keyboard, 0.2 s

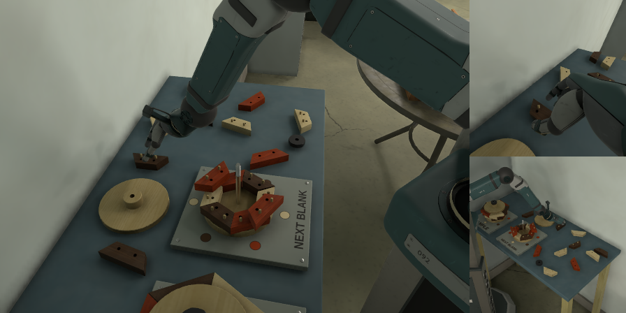R -226 579 681, -59 79 -19, -13 14 98, 33, tips 16 14 124, 15 80 125, 6 44 74. Base. Camera 631, -1 66 75, 100 1 0

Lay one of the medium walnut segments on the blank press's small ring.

> f9 x2 thumb 0 3 0 index 0 -2 0
